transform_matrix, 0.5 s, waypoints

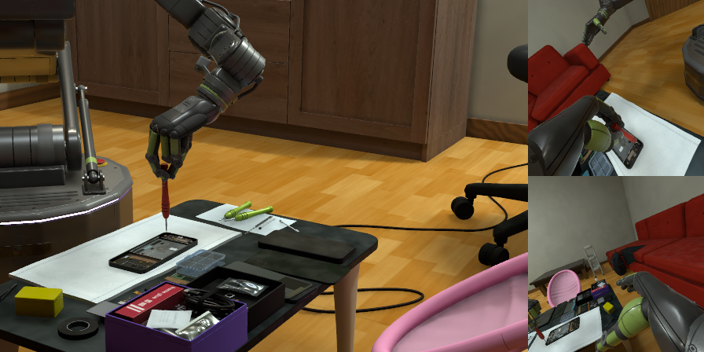R 580 -169 519, 6 86 -50, 97 6 22, 96, tips 15 -12 123, 21 106 124, 4 106 125, -13 107 122, -28 104 102. L 517 267 396, -4 -13 -99, -29 95 -11, 0, tips 14 -41 124, 24 -56 126, 7 -54 125, -11 -43 56, -22 -42 51. Camera 1878 70 796, -93 25 -28, 26 97 2
right matrix: -0.223 0.973 0.059 0.580 0.501 0.062 0.863 -0.169 0.836 0.222 -0.501 0.519; gripper: 0.096; thumb: 0.015 -0.012 0.123; index: 0.021 0.106 0.124; middle: 0.004 0.106 0.125; ring: -0.013 0.107 0.122; little: -0.028 0.104 0.102
left matrix: -0.957 -0.287 -0.042 0.517 -0.280 0.951 -0.130 0.267 0.077 -0.113 -0.991 0.396; gripper: 0.000; thumb: 0.014 -0.041 0.124; index: 0.024 -0.056 0.126; middle: 0.007 -0.054 0.125; ring: -0.011 -0.043 0.056; little: -0.022 -0.042 0.051

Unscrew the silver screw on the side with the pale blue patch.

right matrix: -0.224 0.973 0.060 0.580 0.500 0.062 0.864 -0.169 0.837 0.223 -0.500 0.519
left matrix: -0.997 0.008 -0.080 0.521 0.018 0.993 -0.116 0.266 0.079 -0.117 -0.990 0.395; thumb: 0.014 -0.051 0.120; index: 0.022 -0.050 0.123; middle: 0.006 -0.050 0.123; ring: -0.011 -0.044 0.056
